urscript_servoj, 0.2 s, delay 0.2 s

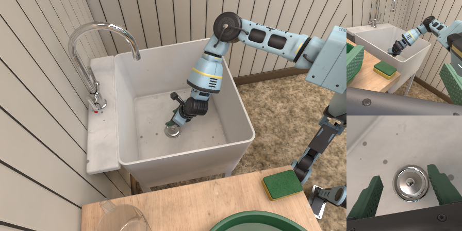R joints 59 95 -76 99 -143 53 123, 300 -718 674, 8 -60 -80, -99 -14 1, 65. L joints 92 35 -27 104 -49 70 -36, 458 86 1153, -22 -97 -7, -98 22 3, 110. Torso joints 337. Camera 754 -299 1619, -41 -37 -83, -58 81 -8
servoj([1.0330, 1.6604, -1.3309, 1.7307, -2.4932, 0.9177, 2.1486]) # right
rq_move(104) # right
servoj([1.6070, 0.6057, -0.4745, 1.8223, -0.8551, 1.2248, -0.6200]) # left
rq_move(0) # left
set_torso([0.337])

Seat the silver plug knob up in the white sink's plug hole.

servoj([1.0900, 1.9098, -1.2676, 1.9445, -2.3793, 0.8759, 1.9404]) # right
rq_move(97) # right
servoj([1.6102, 0.6056, -0.4748, 1.8226, -0.8556, 1.2244, -0.6175]) # left
set_torso([0.336])
